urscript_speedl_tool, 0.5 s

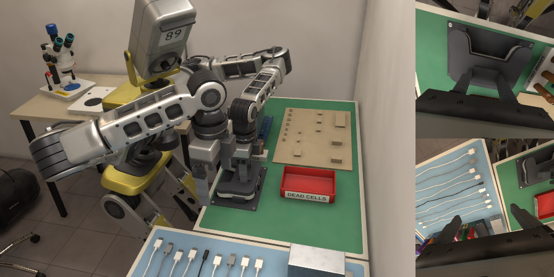R -27 490 589, 0 100 0, 39 0 92, 110. L 52 682 851, 1 100 0, 30 0 95, 53. Base. Camera 738, -5 54 84, 100 9 0

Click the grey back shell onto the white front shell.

speedl(in_tool([0.000, 0.000, 0.000, 0.00, 0.00, 0.00]), a=5) # right
rq_move(0) # right
speedl(in_tool([0.000, 0.000, -0.038, 0.01, 0.00, 0.00]), a=5) # left
rq_move(85) # left
set_base([0.000, 0.000, 0.000])
